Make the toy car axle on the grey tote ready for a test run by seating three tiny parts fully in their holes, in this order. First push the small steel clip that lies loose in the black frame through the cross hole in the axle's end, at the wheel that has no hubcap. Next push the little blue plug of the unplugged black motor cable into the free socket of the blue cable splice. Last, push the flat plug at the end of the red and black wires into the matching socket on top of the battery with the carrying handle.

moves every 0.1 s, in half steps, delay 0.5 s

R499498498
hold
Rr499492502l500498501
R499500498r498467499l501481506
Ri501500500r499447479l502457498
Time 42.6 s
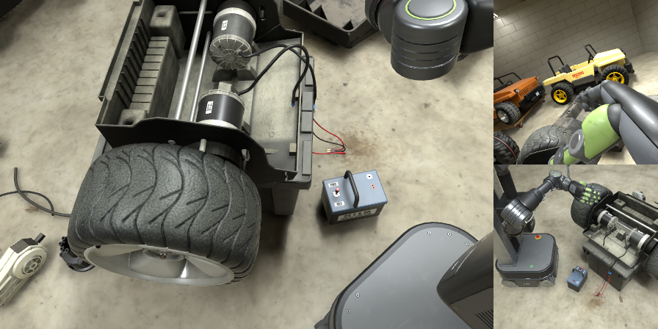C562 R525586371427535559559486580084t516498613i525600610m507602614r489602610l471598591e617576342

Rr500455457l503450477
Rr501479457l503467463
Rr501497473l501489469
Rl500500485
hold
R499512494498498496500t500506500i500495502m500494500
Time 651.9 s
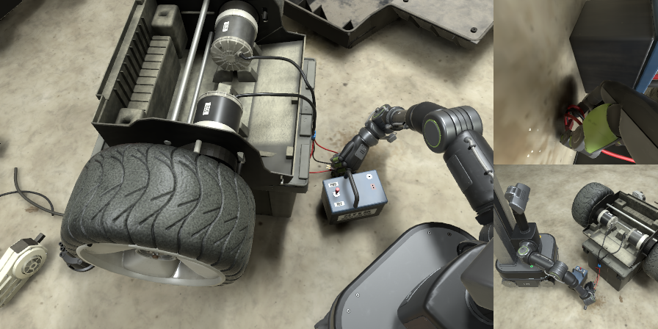C562 R547779391433572517475500403016t517529613i518572613m506550571r488546564l474544558e596686362

R500502500
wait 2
Rt501506499i500498500m500500499r500500499l500500499
Rt502514496i501490499m500500497r500500497l500500498
Rt503522492i502482497
Rm500500497l501500498
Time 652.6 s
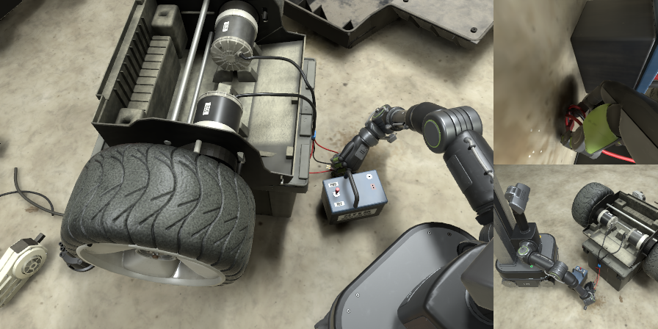C562 R548780391433572518475500403016t516529613i518572613m506550571r488546564l474544558e596686362

Rt502511497m500500497r500500498l501500498
Rt501502501i501496500r500500498
Rt500494503i500504500m500500497r500500498l500500498
Rt500496502i500503500r500500498
R500502500i500502500m500500501r500501500l499500500
Rm500500503r500500502l500500501
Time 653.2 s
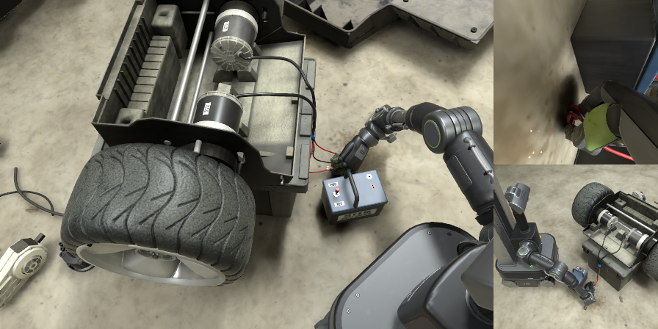C562 R547780390432572517475500403002t516540610i518567613m506550567r488546561l474544556e596686362

Rm500500502r500500502
R500500500t500497501m500500502r500500502l500500502
R500498500t500493501i499503501m500500502r500500502l500500502
Rt500490501i499504501r500500503l500500503
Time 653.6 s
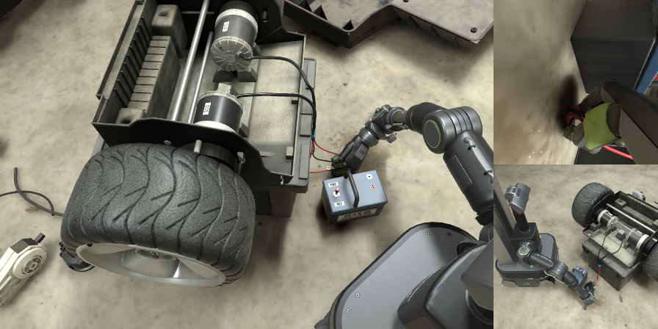C562 R547780391432572517475500403006t516537612i518569613m506550564r488546559l475544554e596686362

Rt500490500m500500502
Rt501492500m500500503
Rt501494500i500501500m500500502
hold
Rt501497501
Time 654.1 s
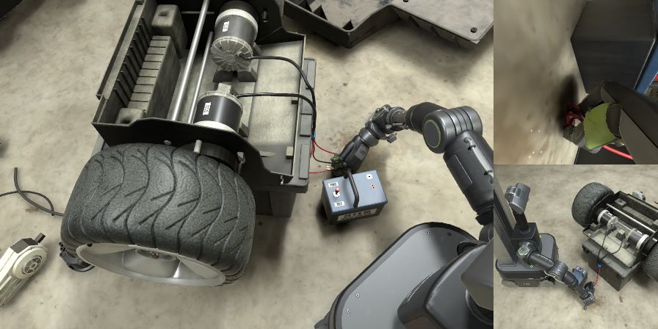C562 R548780391433572517475500403010t516535613i518571613m506550568r488546562l474544556e596686362

hold
R500498500501500502500
R497498499503500505500
R497498499503500510500
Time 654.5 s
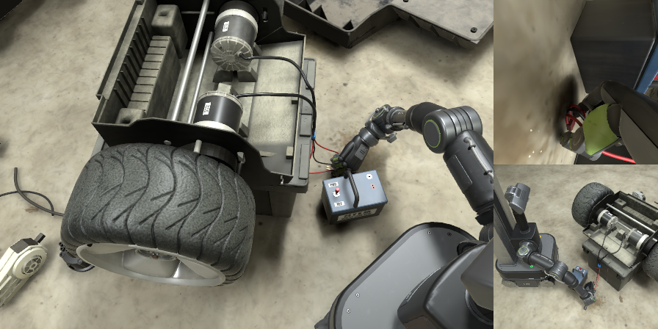C562 R547780391433572517475500403019t516526613i518573613m506550570r488546564l474544558e596686362

R496498497504500512500t501500500
R497500499504500512500t500502500
R497498499504500512500t499502500
R499498498503500510500
R499498498
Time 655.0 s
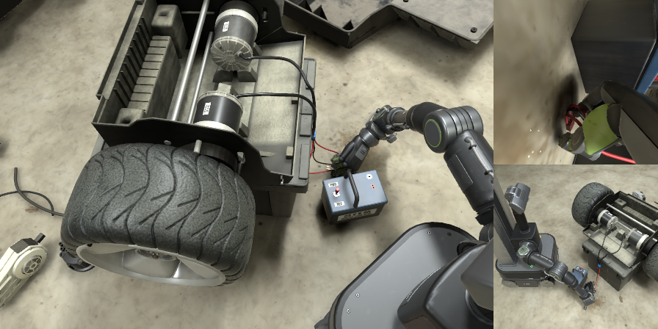C562 R547779390431570518475500403021t517525614i518573613m506550570r488546564l474544558e596686362

Rt500501500
hold
hold
hold
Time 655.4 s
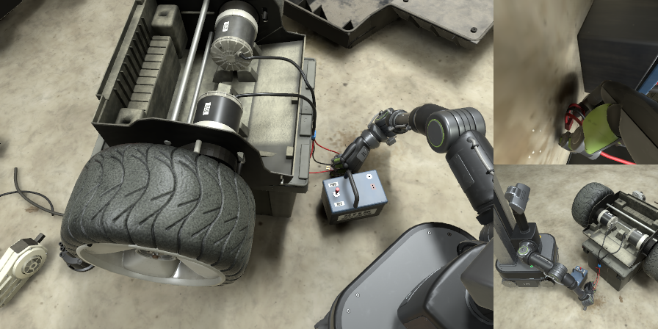C562 R547779390425563520475500403019t516526614i518573613m506550570r488546564l474544558e599687362

R502500499t500506500i500499500
Ri500498500
R502500499t500506500
Rt500506500i500497500
Rt500506500i501496500
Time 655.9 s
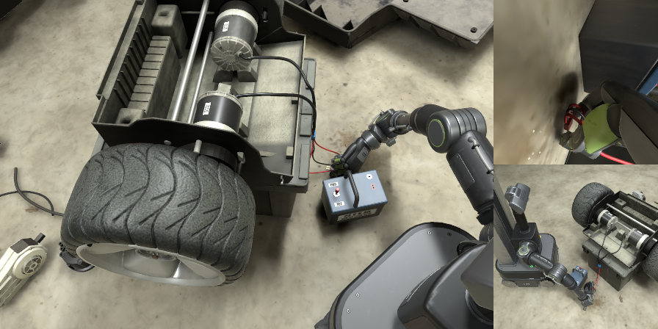C562 R546779390425563520475500403018t516527614i518573613m506550570r488546564l474544558e599688362

Rt500506500i501495500
Rt500507499i501495499
Rt500507499i500496499
R500500500t501504499i499500500
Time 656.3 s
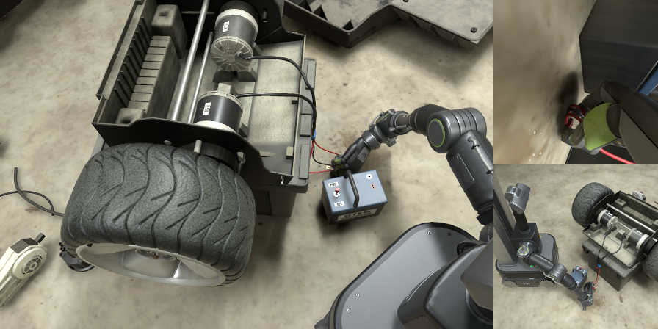C562 R547780390425563520475500403011t516533614i518571613m506550570r488546564l474544558e599688362

Rt501508497i500496499m500500499r500500498l500500499
Ri501494499m500500497l500500498
Rt501508497r500500498
Rm500500497r500500498l500500498
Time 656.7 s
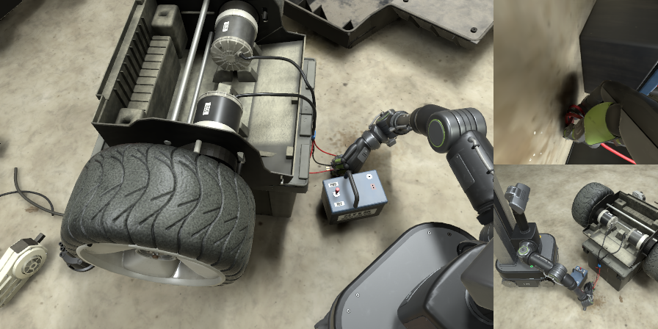C562 R547780390425563520475500403004t516538614i519567613m506550570r488546564l474544558e599688362

Rm500500497r500500498l500500498
Rr500500498
hold
Rm500500498r500500498l500500498
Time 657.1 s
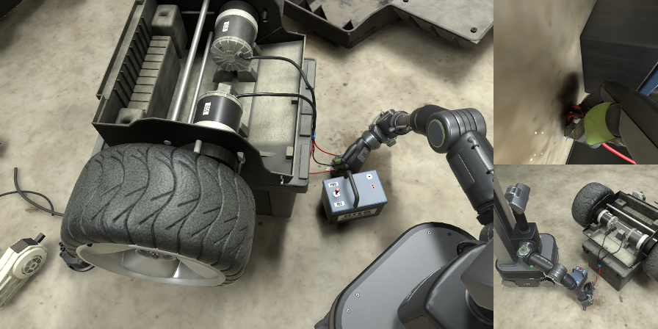C562 R547780390425563520475500403003t515540613i519568613m506550568r488546562l474544557e599688362

Rt502506498l500500499
Rt501500499i500498500m500500501r500500501l500500501
Rt501493500i500501500r500499503l500500503
Rt501491500i500502500m500498504r500498503
Rt501492500m500500505r500500504l500500503
Rt500495500i499502500
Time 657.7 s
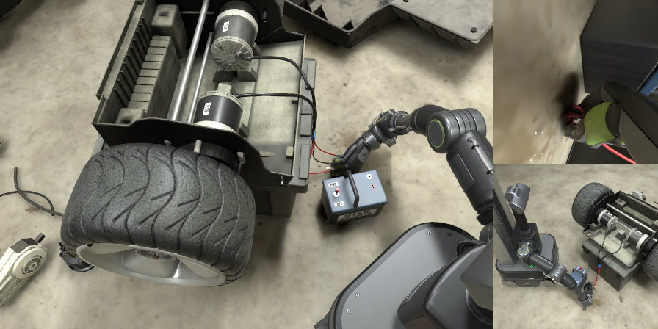C562 R547780390425563520475500403003t515540613i519568613m506550565r488546559l474544554e599688362

Rt500498500m500500502
Rm500500501
hold
hold
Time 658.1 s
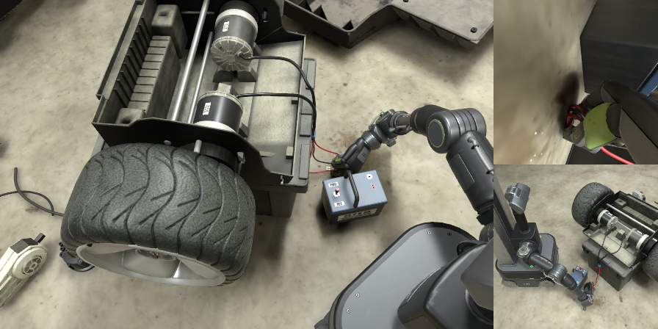C562 R547780390425563520475500403010t516533613i519569613m506549567r488545561l474544556e599688362

hold
Rt500501500
hold
hold
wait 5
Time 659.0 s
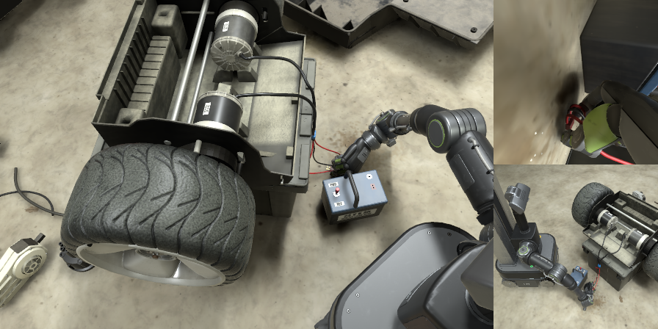C562 R547780390425563520475500403013t516531613i518570613m506550570r488546564l474544558e599688362

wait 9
R500498500498500501500
R501500502
R501500502496500500500
R501500502494500501500
R500502500t500499500
R500502500496500502500
Rt501498501
R500502500
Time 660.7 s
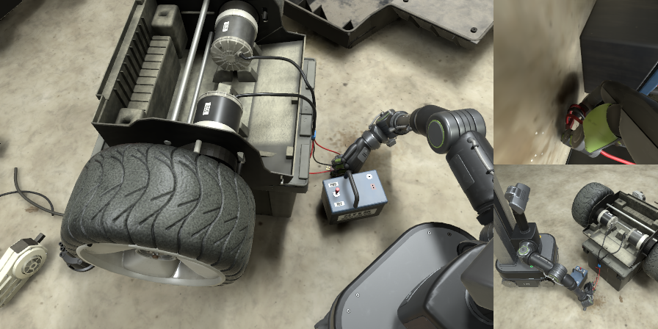C562 R547780390425563519475499403013t516531613i518570613m506550570r488546564l474544558e599689362

Rt502498501
hold
hold
Rt503497501
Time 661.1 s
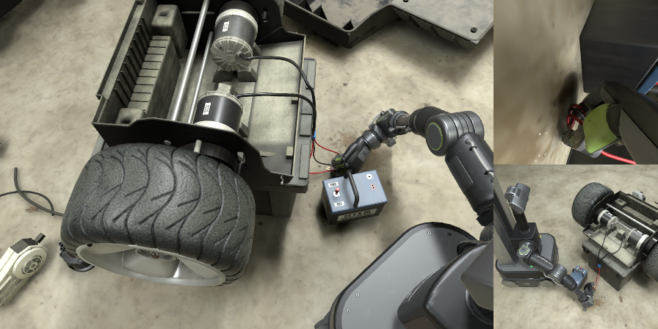C562 R547780390424563517475496403012t515532613i518570613m506550570r488546564l474544558e599691362

hold
Rt503496501
Rt503496501
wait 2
Rt504496501
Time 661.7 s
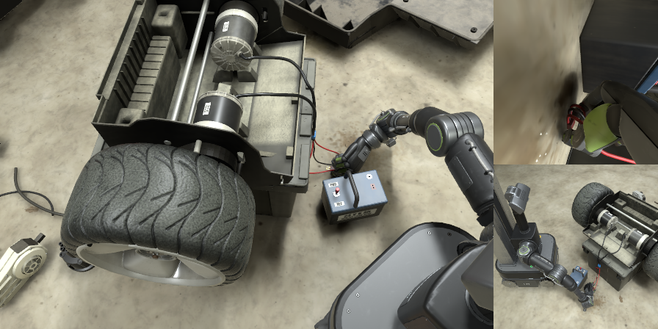C562 R547780390424562517475496403012t515532613i518570613m506550570r488546564l474544558e599691362

Rt504495501
hold
hold
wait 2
Rt504495501
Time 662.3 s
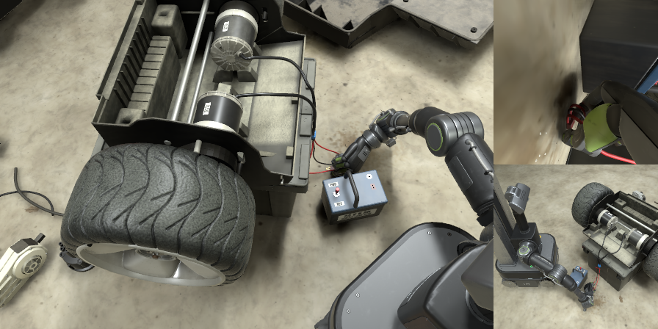C562 R547780390424562517475496403012t516532613i518570613m506550570r488546564l474544558e599691362

hold
Rt504494501
Rt504494502
hold
Rt501502501i500501500
Rt500504500
R500504500t500505500
Rt501505500
Rt502506500
Rt502507500
Rt501508499i499505500
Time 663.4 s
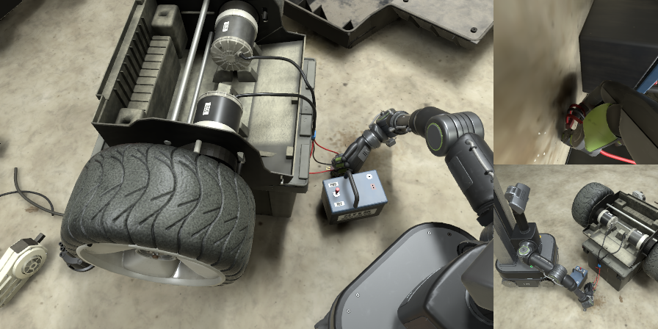C562 R547780390424562517475496403012t516532614i518570613m506550570r488546564l474544558e599691362

Rt501509499
Rt502508499
Ri499506500
Rt502508498i499506500
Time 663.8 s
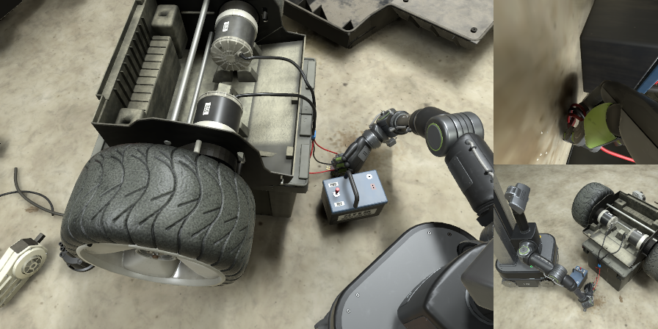C562 R547780391424563517474496403009t515535614i518571613m506550570r488546564l474544558e599691362

Rt502506498i500502500
Rt502510497i500495500m500500498r500500498l500500499
Rt503512496i501492500m500500497l500500498
Rr500500497l501500498
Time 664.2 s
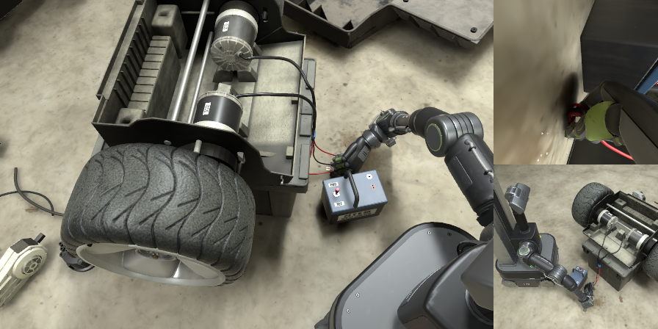C562 R547780391424563517475496403005t514541614i517575613m506550570r488546564l474544558e599691362

Rt502506498i500497500m500500497l501500498
Rt502502499i500499500r500500498l500500498
Ri500499500m500500497r500500498l500500498
Ri500499500
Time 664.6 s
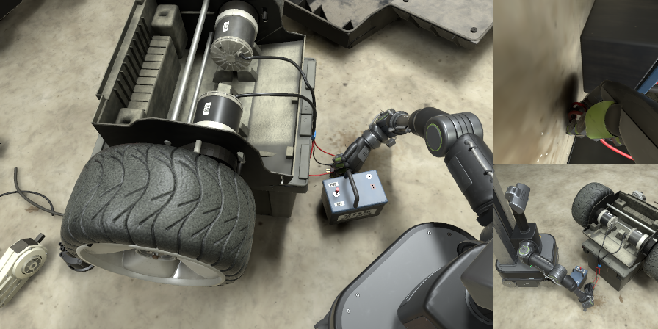C562 R547780390424563517475496403001t515546612i517577613m506550569r488546563l474544557e599691362

Rt501504499i500498500r500501498
Rl500501499
hold
Rt502503499i500499500
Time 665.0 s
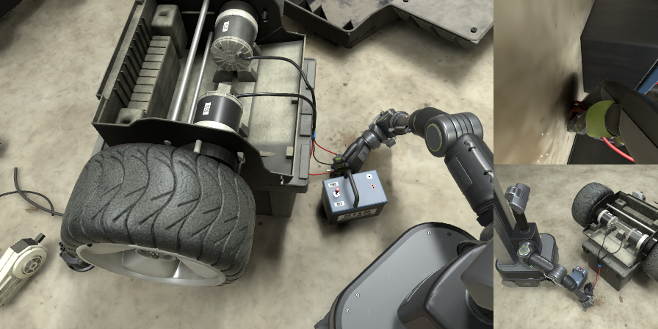C562 R547780390424563517475495403000t515548612i517577613m507550567r488546560l475544555e599691362

hold
hold
Rr500500501
Rm500500501l500500501
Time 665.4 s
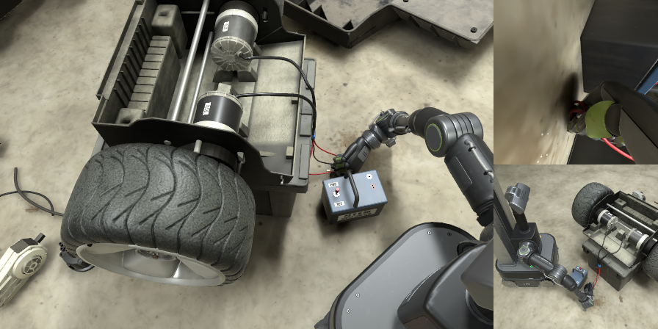C562 R547780390424563517475495403000t515548612i517577613m507550565r488547558l475545553e599691362

Ri500498500
R500498500
Rr500500499
Rt501504499m500500499l500500499
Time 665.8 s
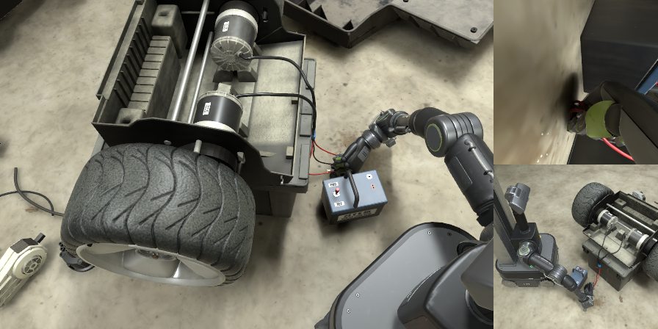C562 R547780390424563517475496403000t516548612i517578613m507550565r488547558l475545553e599691362

Rt501503499
hold
Rm500499500r500500501
Rl500500501
hold
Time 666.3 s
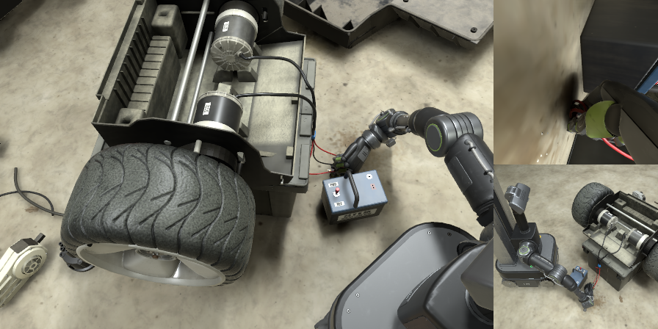C562 R547780390424563517475495403000t516548612i517578613m507550565r488547558l474545554e599691362

hold
R500496500
R500494500
R500490500
R501488502
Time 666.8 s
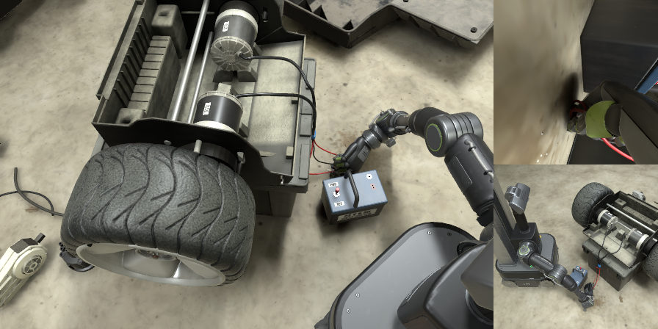C562 R547780390424563517475495403000t516548612i517578613m507550565r488547559l474545554e599691362

R500486504
R500486504
R499488503
hold
hold
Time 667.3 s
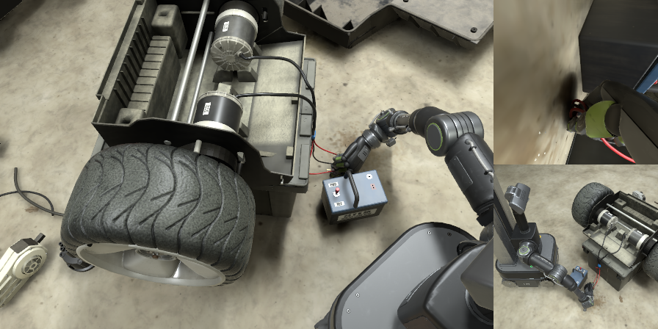C562 R547779390424563517475495403000t516548612i517578613m507550565r488547559l474545554e599690362

hold
Rt501504499i500497500r500500499
Rl500500499
Ri500496500m500500499
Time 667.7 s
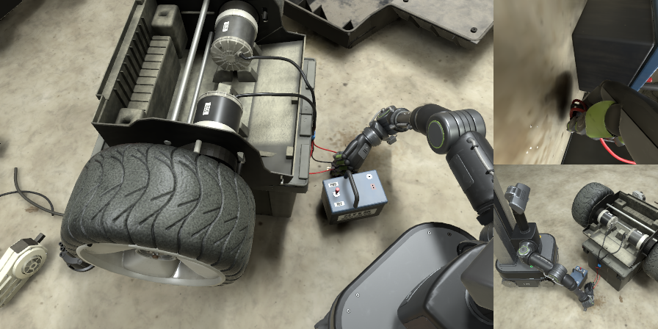C562 R547777391424563517475495403000t516548612i517578613m507550565r488547559l474545554e599688362

Rr500500499
Rt501506498i501495500l500500499
Rm500500499
Rr500500499
Rt501506498i500495500
hold
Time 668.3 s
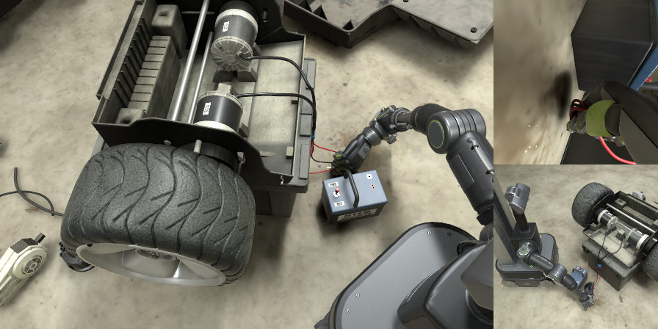C562 R547777391424563517475495403000t516548612i517577613m507550565r488547558l474545553e599688362

Rt501506498i500494500
Rt501507497i501493500
R505492502499498498500
R511482504500496496500
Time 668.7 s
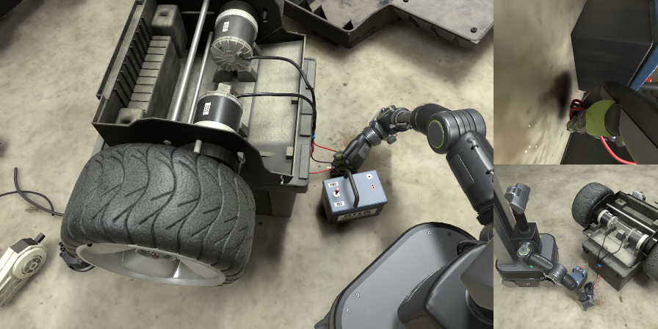C562 R547777391424563517475495403000t517548612i518577613m507550564r488547557l474545552e599688362

R520466508502490490500
R528452511503484487500
R533444512504482485500
R536442509502482486500t501509497i500492500m500500499
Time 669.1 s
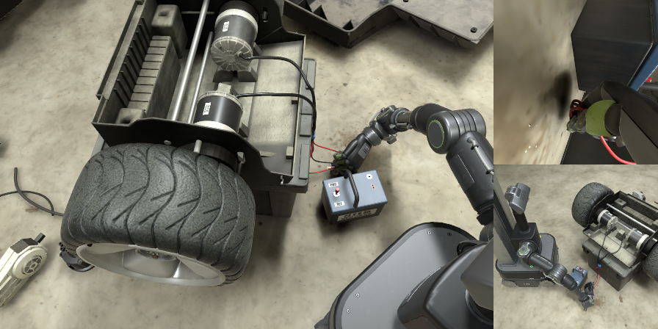C562 R547777391424563517475495403000t517548612i518577613m507550564r488547557l474545552e599688362

R535440507502484486500t501511496i500490500r500501499l500500499
R535440503502484486500t502512495i501489499m500500498e507454496
R533440499500484487500t502514494i501488499m500500498
R534440496500486487500t502513495r500500499
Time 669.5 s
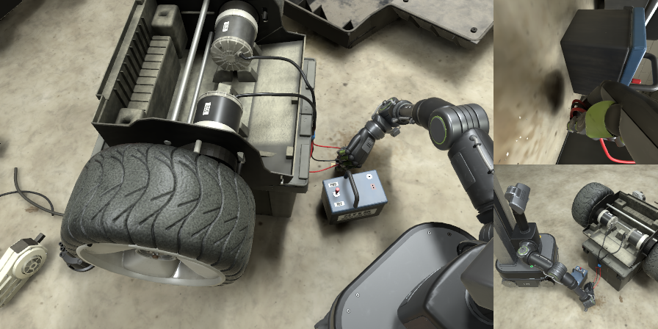C562 R552770393427567512482498402000t516548612i518576613m507550564r488547557l474545552e599681362

R534440496500486487500t503514494i502489499e485458488
R533440494500486487500t504516493i502487498e481460485
R529446495499488489500t504517493m500500499
R523456497500490491500
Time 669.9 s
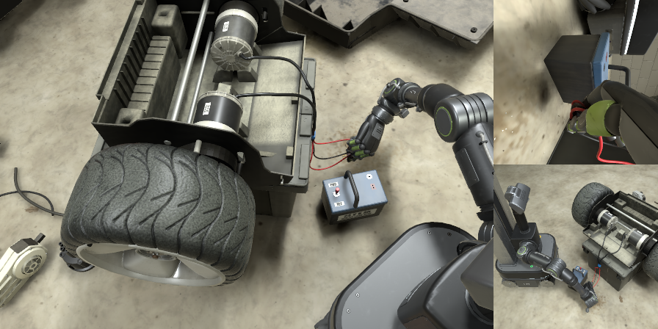C562 R559759394433574505493501400000t515548612i518574613m507550563r488548556l474545552e600671361

R517472498499492494500t504516494i501490499l500501499
Rt503512496i500495500
R502496499t503511496i500496499l500500501
Ri500495499m500500501r500500501
